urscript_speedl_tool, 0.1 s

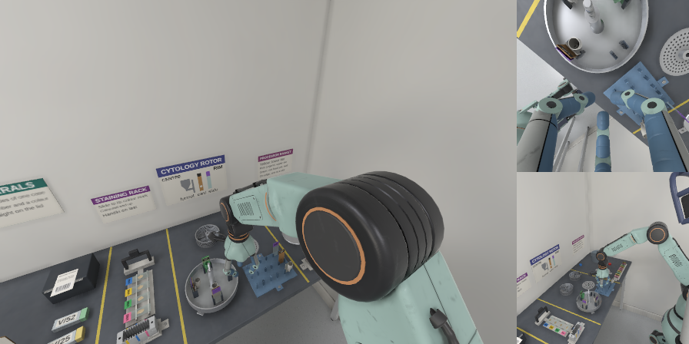R -55 580 390, 0 100 -1, 73 1 69, 25, tips 0 -20 146, 18 10 146, -17 10 146. Base. Head -5 30. Camera 720, 0 49 87, 100 0 0

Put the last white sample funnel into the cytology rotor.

speedl(in_tool([-0.067, 0.115, 0.001, -0.01, 0.00, -1.83]), a=5)
rq_move(210)
set_thumb([0.000, 0.000, 0.000])
set_index([0.000, 0.000, 0.000])
set_middle([0.000, 0.000, 0.000])
set_base([0.000, 0.000, 0.00])
set_head([0.00, 0.00])
